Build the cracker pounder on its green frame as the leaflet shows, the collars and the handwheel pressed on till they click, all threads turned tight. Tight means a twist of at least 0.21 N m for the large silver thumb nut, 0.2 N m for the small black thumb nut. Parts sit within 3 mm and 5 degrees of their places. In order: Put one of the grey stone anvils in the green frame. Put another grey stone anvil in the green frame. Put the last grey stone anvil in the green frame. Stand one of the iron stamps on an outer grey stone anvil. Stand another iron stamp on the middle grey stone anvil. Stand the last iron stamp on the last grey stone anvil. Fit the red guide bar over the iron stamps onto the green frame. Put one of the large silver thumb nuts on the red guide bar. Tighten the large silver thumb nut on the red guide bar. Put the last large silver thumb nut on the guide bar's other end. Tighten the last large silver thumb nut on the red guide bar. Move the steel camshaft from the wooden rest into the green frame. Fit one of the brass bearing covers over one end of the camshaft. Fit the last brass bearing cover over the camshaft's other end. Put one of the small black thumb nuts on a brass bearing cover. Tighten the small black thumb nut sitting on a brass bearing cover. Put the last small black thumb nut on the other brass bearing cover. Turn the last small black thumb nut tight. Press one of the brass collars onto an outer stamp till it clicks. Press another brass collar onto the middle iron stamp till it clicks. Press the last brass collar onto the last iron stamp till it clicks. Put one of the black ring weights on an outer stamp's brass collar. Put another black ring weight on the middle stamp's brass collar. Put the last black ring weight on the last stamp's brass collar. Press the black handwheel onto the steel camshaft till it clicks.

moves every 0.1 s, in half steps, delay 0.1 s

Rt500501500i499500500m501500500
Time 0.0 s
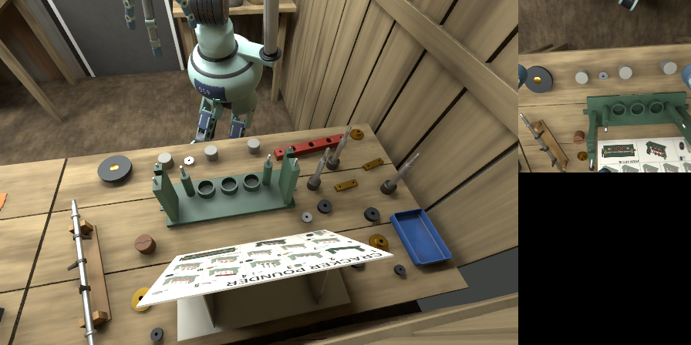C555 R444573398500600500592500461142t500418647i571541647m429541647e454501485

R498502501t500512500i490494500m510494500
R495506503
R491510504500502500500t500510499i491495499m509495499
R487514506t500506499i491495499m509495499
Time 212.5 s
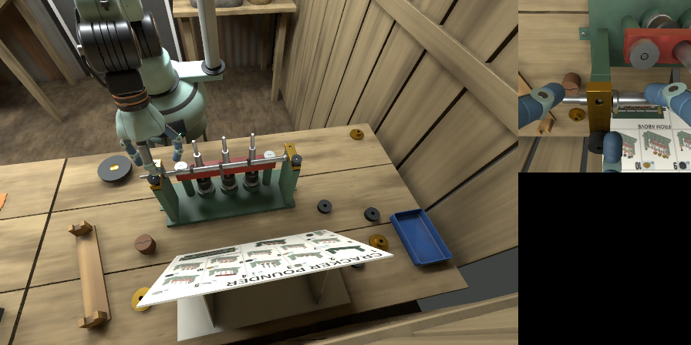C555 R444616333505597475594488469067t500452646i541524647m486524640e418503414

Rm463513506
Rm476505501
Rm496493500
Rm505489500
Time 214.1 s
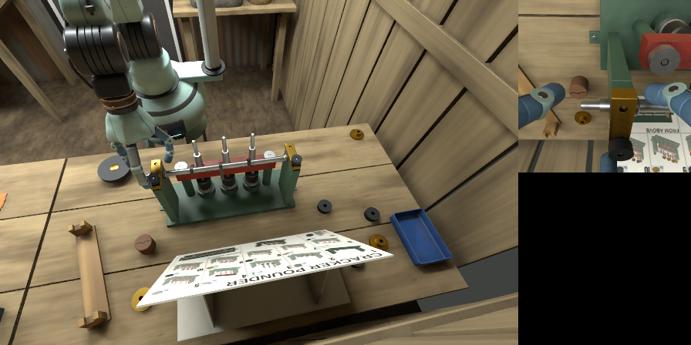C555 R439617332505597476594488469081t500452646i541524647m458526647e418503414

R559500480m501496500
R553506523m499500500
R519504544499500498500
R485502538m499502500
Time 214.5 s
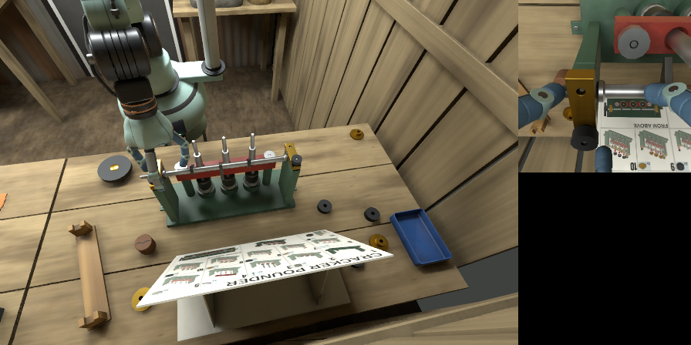C555 R449617332504597476594488469079t500452646i541524647m459523647e420504411

R466502512
R459500493
R453500494m499496500
R456500497m500491500
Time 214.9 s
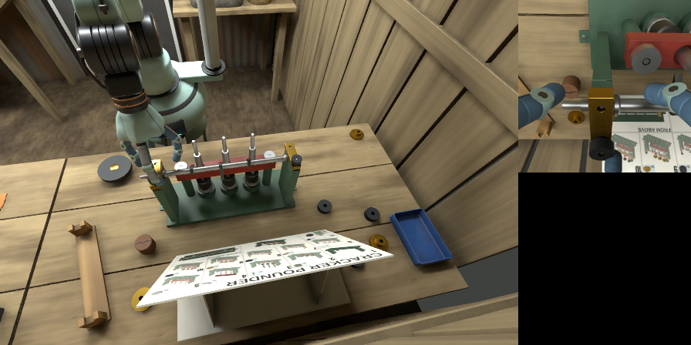C555 R441617334505597476595488470086t500452646i541524647m456537646e418503415

R484496476m504486500
R518494458m507487500
R532500474m502495500
R527504500m499500500
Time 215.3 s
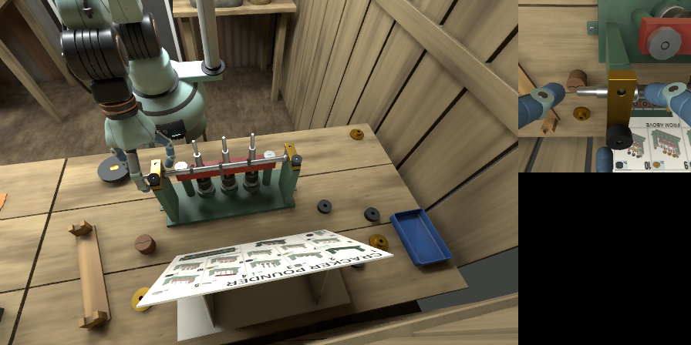C555 R441617329505597477594488469079t500452646i541524647m459523647e419504412

R511502510m499502500
hold
R500502500
hold
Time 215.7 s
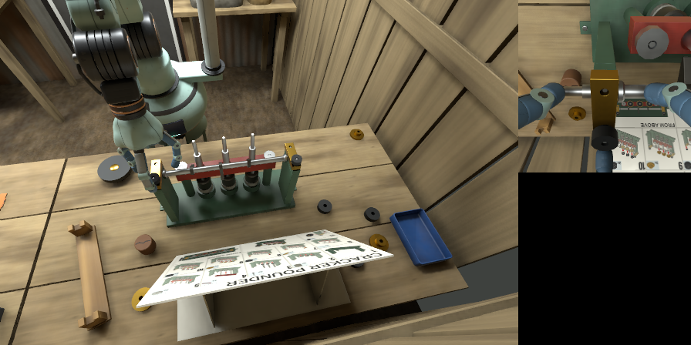C555 R443617330505597476594488469080t500452646i541524647m459524646e419504411

hold
Rt500501500i499499500m501500500
R500500500500502500500t500505500i496497500m504498500
R501498497503502501500
R500492496512500503500t500505500i496498500m504497500
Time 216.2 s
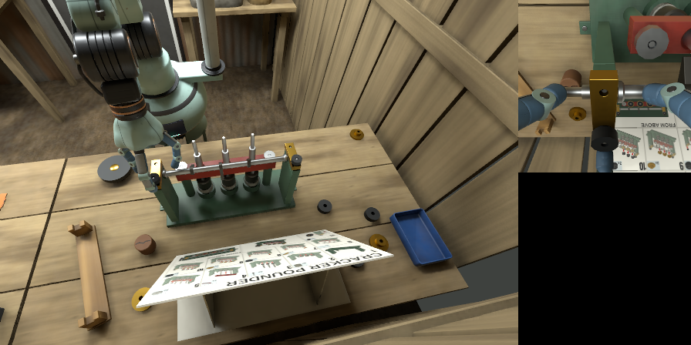C555 R443617330505597477594488468075t500455646i539523647m461523647e419504411

R501486493525498506500t500505500i496498500m504497500
R504484480531500505500t500505500i495498500m504497500
R507484468529496506500t500505500i496497500m504498500
R506492475518478505500t500505500i496497500m504498500
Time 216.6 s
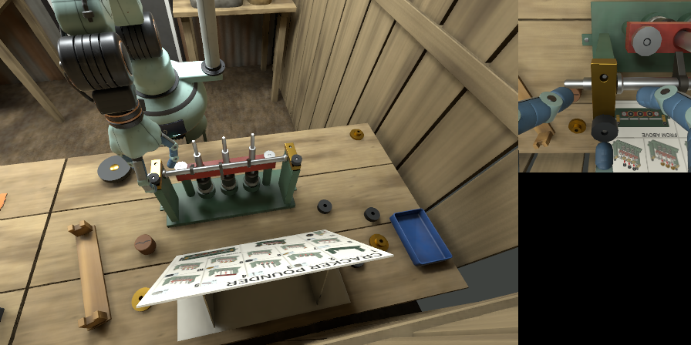C555 R444614326501600497595499468062t500462647i534520647m466519647e422507401

R504500489507460501500t500505500i495497500m504498500
R501502497500454500500t500505500i495498500m504498500
R499502498498456501500t500505500i495498500m504498500
R499502498500472500500t500505500i495497500m504498500
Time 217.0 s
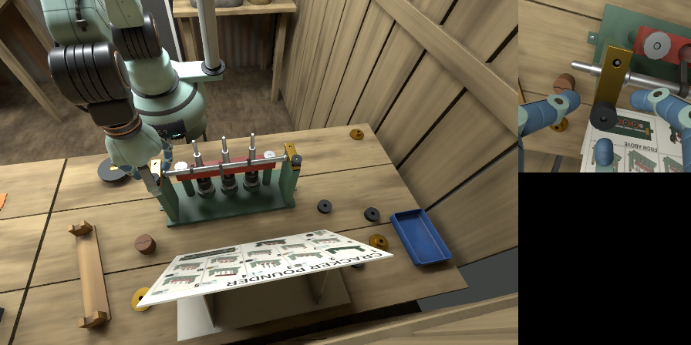C555 R444614325500600500600500499050t500468646i528517647m470517647e423508398

Rt500505500i496497500m504498500
Rt500505500i495497500m504498500
Rt500505500i495497500m504498500
Rt500505500i495497500m504497500
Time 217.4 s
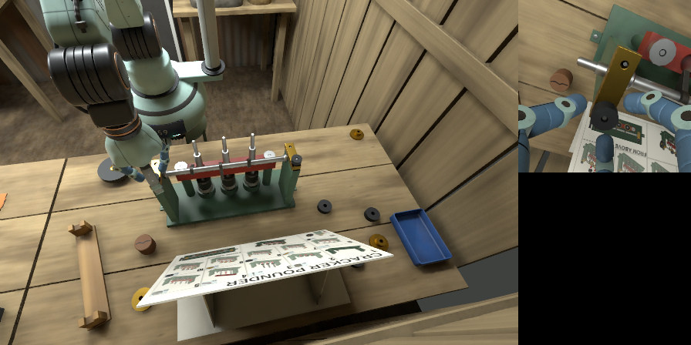C555 R444614325500600500600500504039t500474646i524514647m474515647e423509398

Rt500505500i495497500m504497500
Rt500505500i495497500m504497500
Rt500505500i495497500m504498500
Rt500505500i495497500m504498500
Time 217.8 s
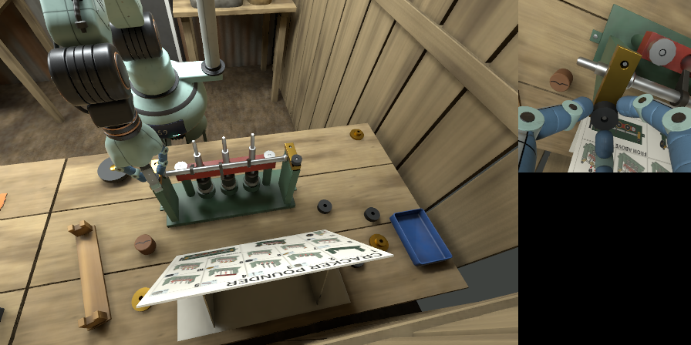C555 R444614325500600500600500504027t500480646i518510647m479512647e423508398

Rt500500501i499500500m504498500
Rt500499500m504498500
Rm505498500
Rt500507497i492495496m505497497
Rt500516493i481489490m516491491
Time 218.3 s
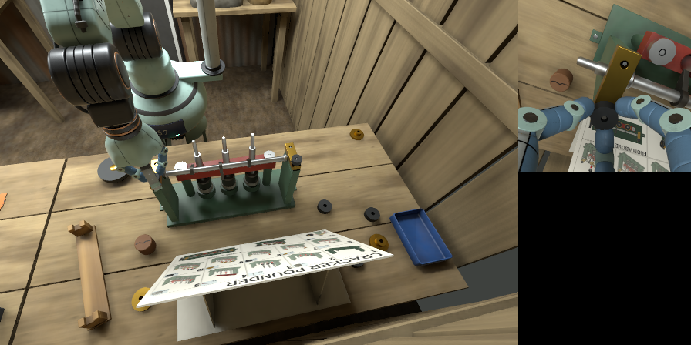C555 R444614325500600500600500504023t500481647i517510647m484510647e423508398

Rt500523488i472484481m525485482
Rt500518491i477487486m521488487
Rt500517492i480487487m519488488
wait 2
R502500499500504500500
R502500499500524500500
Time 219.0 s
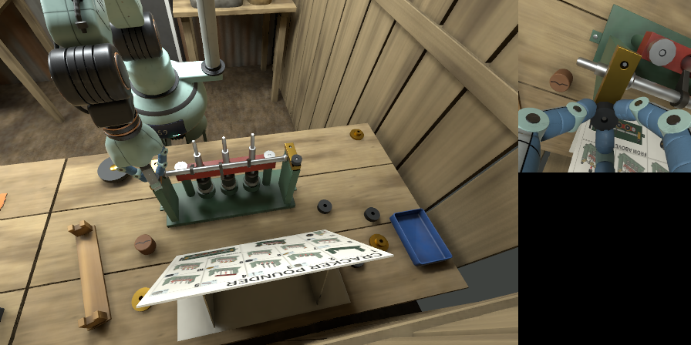C555 R444614325500600500600500503019t500483646i514510646m485509646e423509398

R500498500500546500500
R500500500500556500500t500517491
R500500500500556500500
R500498500500556500500
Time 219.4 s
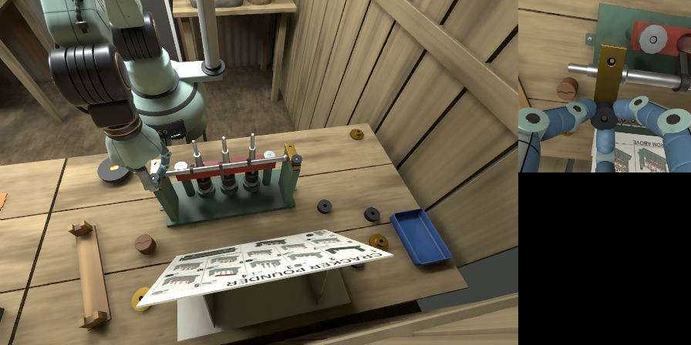C555 R444614325500600500597500475019t500483647i515509646m485510646e423509398

R500498500500554500500i479488487
R500500500500554500500
R500500500500556500500m517486489
R500498500500556500500t500519490i475488485m519484487
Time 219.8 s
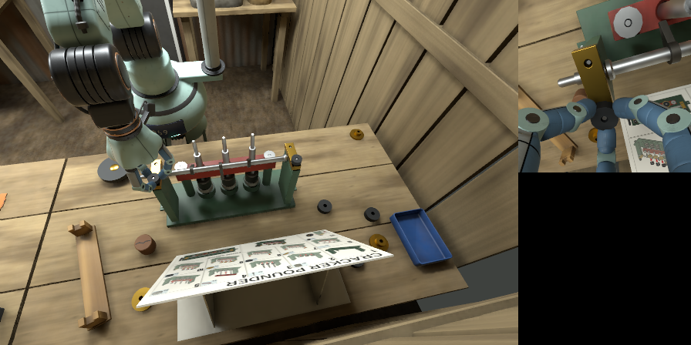C555 R444614325500600500578500438019t500483646i515508646m486511646e423509398

R500498500500556500500t500522488i472487482m521482484
R501498502500556500500t500524486i470486479m523480482
R501500502500556500500i469486479m522480482
R503498501500554500500i469487479
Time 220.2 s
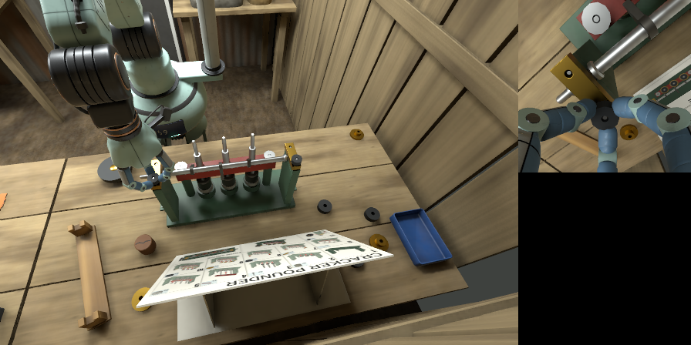C555 R444614325500600500546500411018t500483646i516507646m487511646e423509398

R503498501500554500500m521478483
R503498501500542500500
R503498501500528500500i468489479m519476483
R503498501500520500500
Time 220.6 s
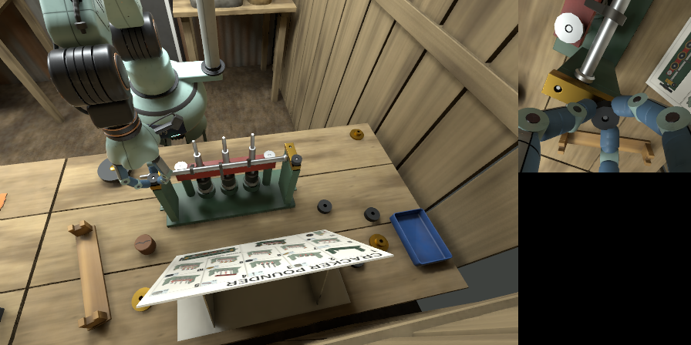C555 R444614325500600500509500400018t500483646i517506646m489513645e423509397

R503498501500518500500i467491479m518474483
R500500500500500500500
Ri466492478m517473482
hold
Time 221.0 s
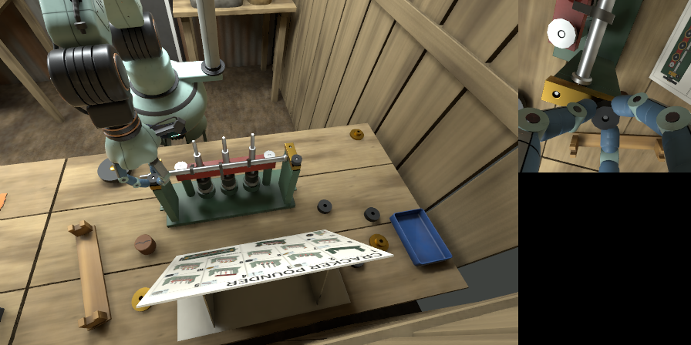C555 R444614325500600501505501400018t500483646i517506646m489512645e423509397

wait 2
Rt501523487i467491479
R501498502t500511495i484495493m510488493
R500494500t500499500i500500501m500500501
R496480502t500498500i502501500m498501500
R488470497t500496499i502503499m496501499
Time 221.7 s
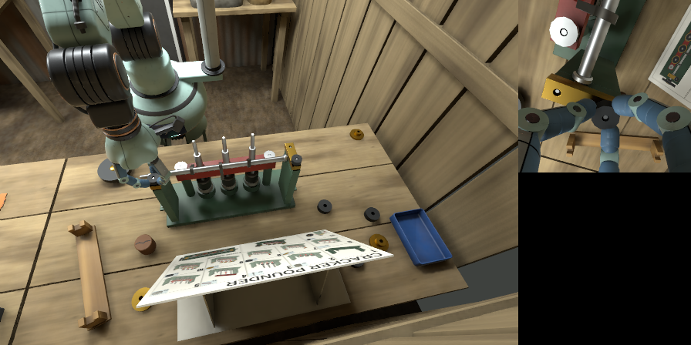C555 R444614325500600501505501400022t500481647i519507648m488514647e423508398

R466486474500498500500t500489500i508507499m489504500
R450516446500492500500m488503501
R445548431500488500500t500493500i506505500m491501501
R446568424500488500500i502503500m495500500
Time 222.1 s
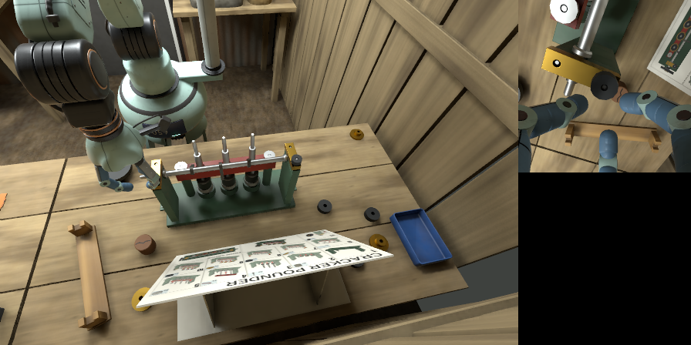C555 R438612319500600501507500400038t500472647i524512647m479516646e422510395

R451576421498486501500t500499500
R459580420498484501500m499500500
R483580417498484501500
R505582413498484501500
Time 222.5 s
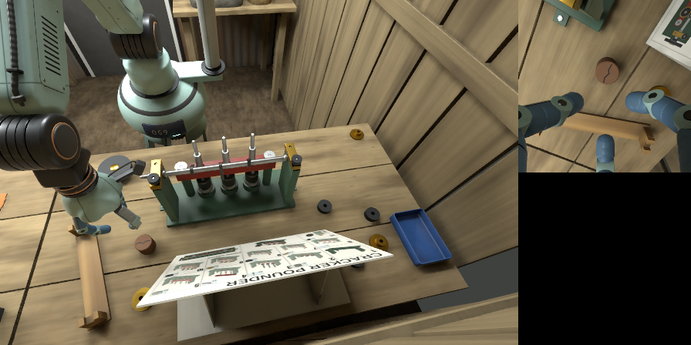C555 R427628302500600501518501402045t500470646i526515647m474516646e421521377

R520580413496484502500
R527582414496484500500
R528578420497486499500
R525572428497490499500
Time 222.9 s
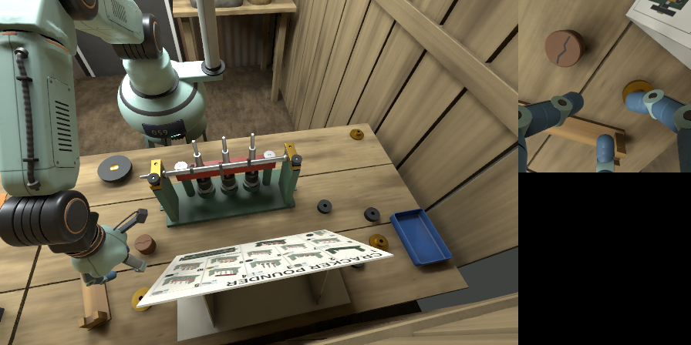C555 R430645284500600501529501404045t500470647i526515647m474516646e423539359

R518558449498494501500
R510540471498496501500
R507520488
hold
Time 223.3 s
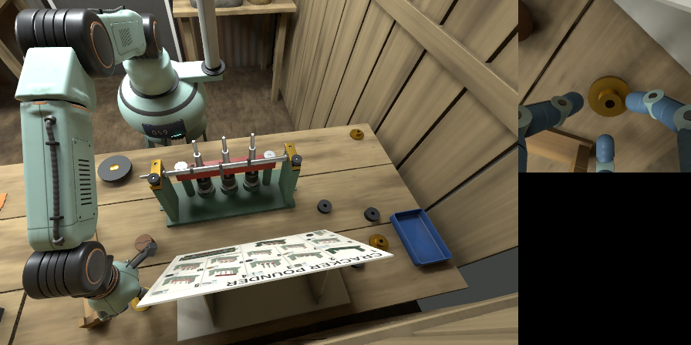C555 R433658272500600501535501406045t500470647i526515647m474516646e425556349

hold
R500500500
R500504500t500505500i495497500m504497500
R502516499497498499500
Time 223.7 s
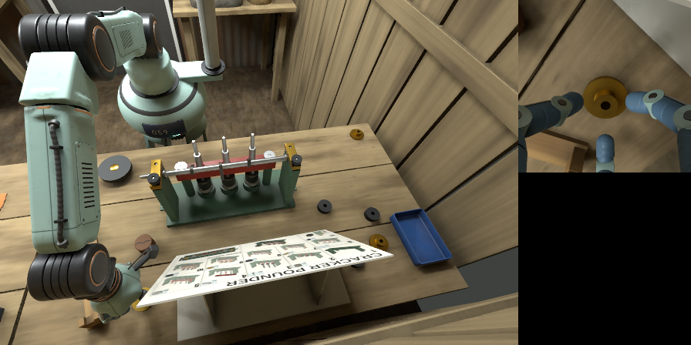C555 R434659272500600500535500406045t500470647i526515647m474516646e425557349

R502526499t500505500i495497500m504497500
R502528499t500505500i495497500m504497500
R500524500t500505500i495497500m504497500
R500512500t500505500i495497500m504498500
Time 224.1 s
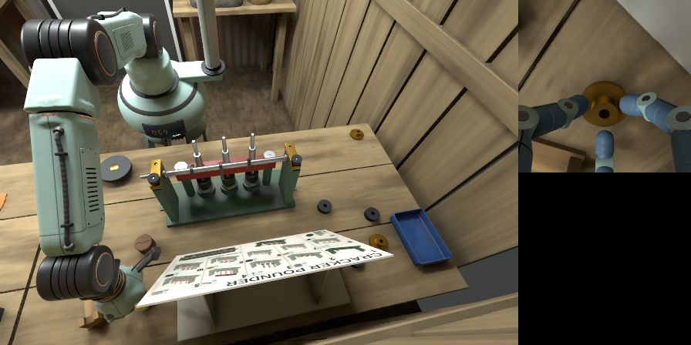C555 R434664272500600499536499407030t500477647i520511647m479512646e426559348

Rt500505500i495497500m504498500
Rt500505500i495498500m504498500
Rt500499500i500500499m504498500
Rt500505498i494496497m505497498
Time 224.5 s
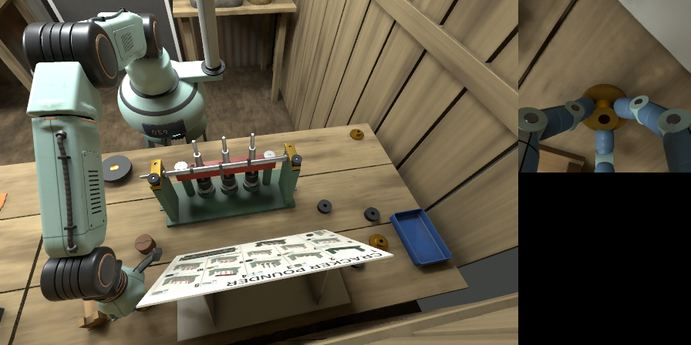C555 R434664272500600499536499407022t500481647i516509647m483510647e425559348

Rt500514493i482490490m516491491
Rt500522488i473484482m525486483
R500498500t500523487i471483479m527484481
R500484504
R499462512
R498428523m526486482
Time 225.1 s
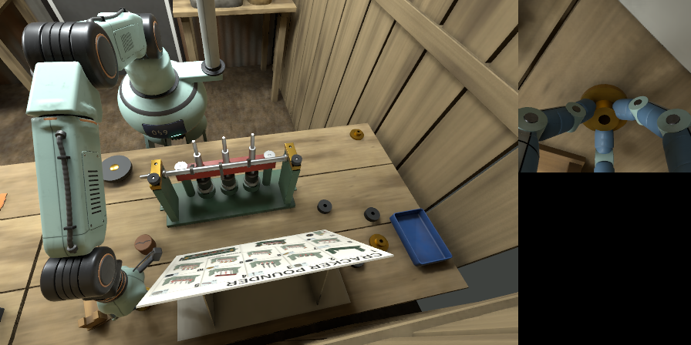C555 R434663272500600499536499407018t500483646i514509646m485508646e425556349

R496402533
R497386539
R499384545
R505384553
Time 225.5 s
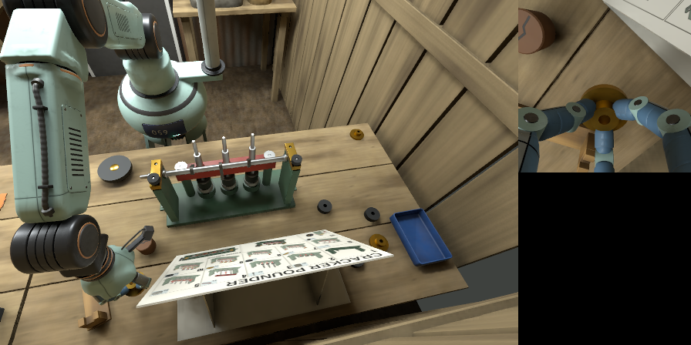C555 R433644278500600499536499407018t500483646i514509646m485508646e424542357

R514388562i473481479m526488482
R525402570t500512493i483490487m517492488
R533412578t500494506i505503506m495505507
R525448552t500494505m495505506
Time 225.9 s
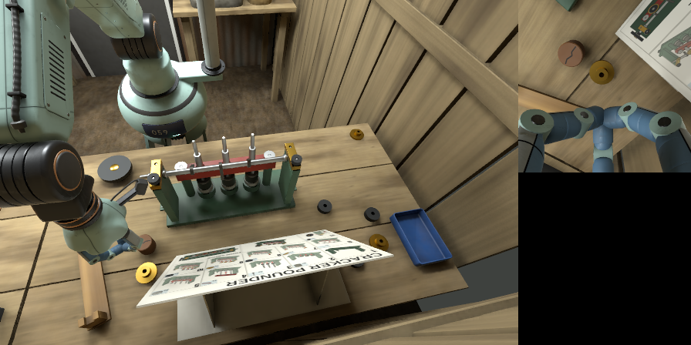C555 R436621291500600498536498407000t500493641i505503641m494502640e424525372

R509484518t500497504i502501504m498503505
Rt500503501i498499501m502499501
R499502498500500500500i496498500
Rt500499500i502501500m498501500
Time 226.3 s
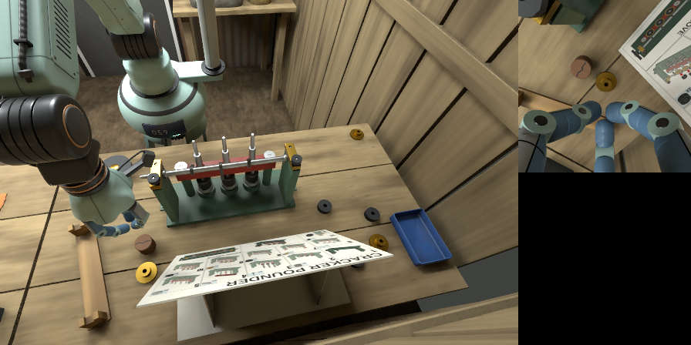C555 R439614298500600499536499407005t500489647i508505647m491506647e425520379

R498514496500496500500t500483500i516509500m486508500
R495536489500492500500t500479500i520511500m482510500
R490566483500482500500i516509500
R484590476500470500500
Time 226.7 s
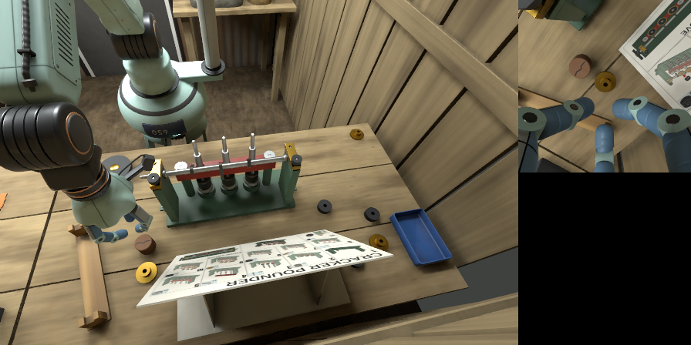C555 R439618297500600498538499408028t500476647i518511647m481511646e425521377

R483602473502462499500m497502500
R482608471501458502500
R482606471500458500500
R484602472500462500500
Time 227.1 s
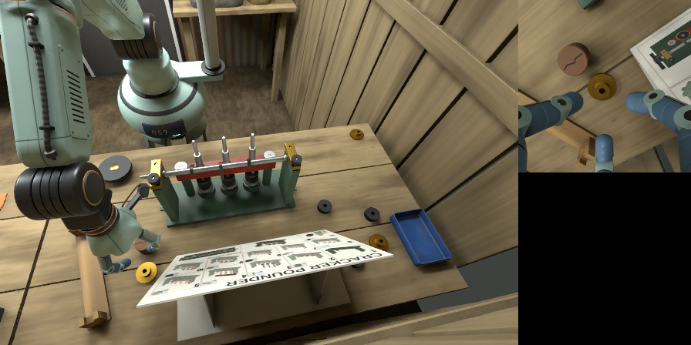C555 R435639291500600500562500421045t500469647i526515647m474515647e425532365

R486582480498474501500
R492560488498484501500
R497530495498492501500
R500512500
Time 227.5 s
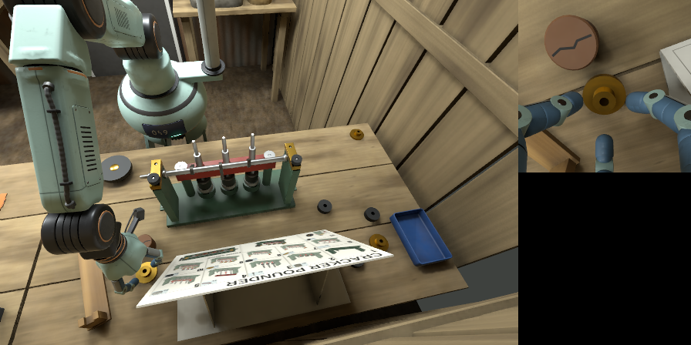C555 R432657287500600501577500436045t500469647i526515647m474515647e425543356

hold
hold
R500512500499500498500t500504500i497498500m503498500
R500526500t500505500i496497500m504498500
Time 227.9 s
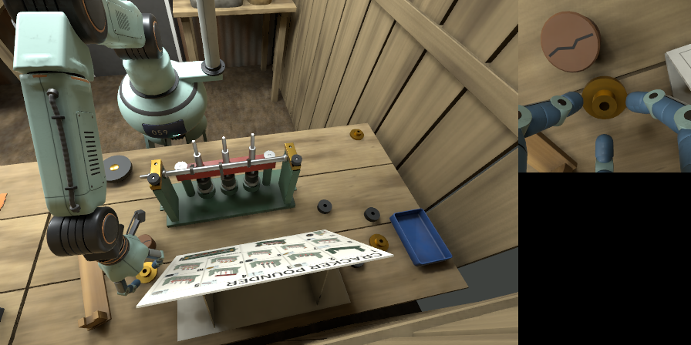C555 R432659287500600500578500437045t500469647i526515647m474515647e425544356

R500528500t500505500i496498500m504498500
R500520500t500505500i496498500m504498500
R501510502t500505500i496498500m504498500
Rt500505500i496498500m504498500
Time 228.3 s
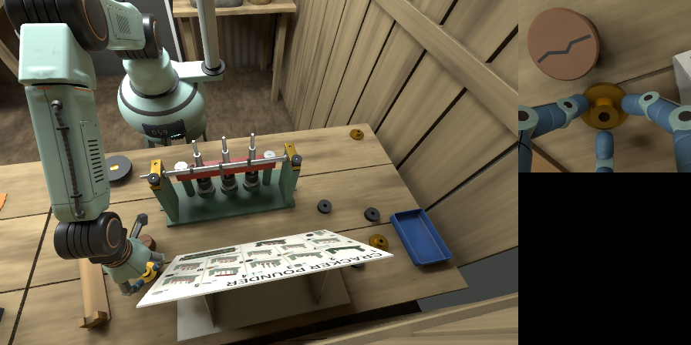C555 R432664287500600500578500437033t500476647i522512647m478512647e425546354

Rt500505500i496497500m504498500
Rt500505500i496497500m504498500
Rt500499500i496497500m504497500
Rt500498500i495498500m502499500
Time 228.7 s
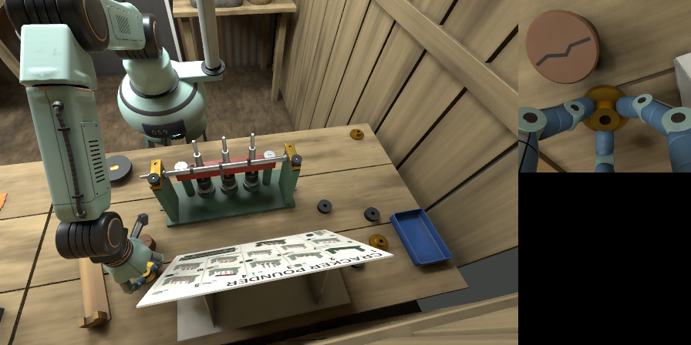C555 R432664287500600500578500437023t500482647i518510647m482510647e425546354

Rt500506498i494497497m505497497
R500498500t500516493i484491490m517491490
R504482503t500522489i475486483m525486483
R509460505
R518428509t500521488i473485481m526485482
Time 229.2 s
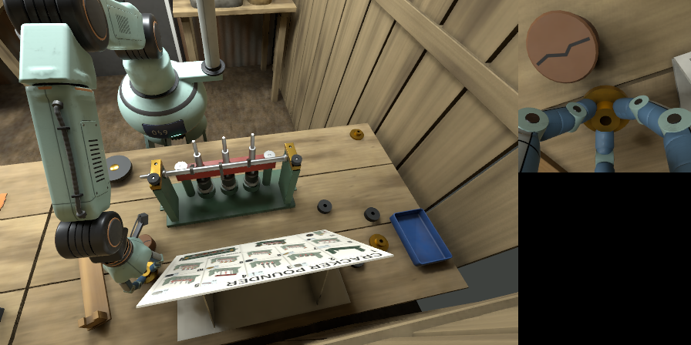C555 R433662287500600500578500437019t500484646i515509646m484509646e425544356

R525402515t500522488i472484480m527485482
R531384523
R536382529502500499500
R539384539
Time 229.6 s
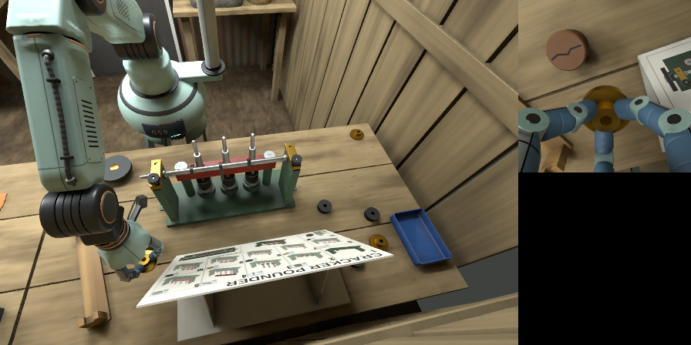C555 R439640291500600499578499437018t500484646i515509646m484508645e427530367

R542390551502498499500
R547402566500494500500
R551416578500490500500t500521488m528487482
R549424589502490499500
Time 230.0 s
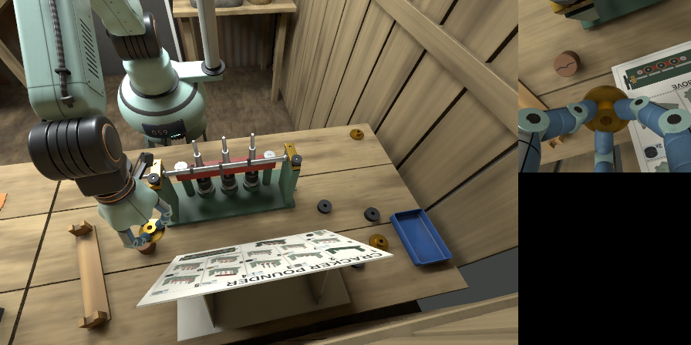C555 R447620301501600499579499439018t500484646i515509646m484508645e427520378

R547434599503488501500
R542444606503488501500
R538452608502488499500
R532460609502490499500
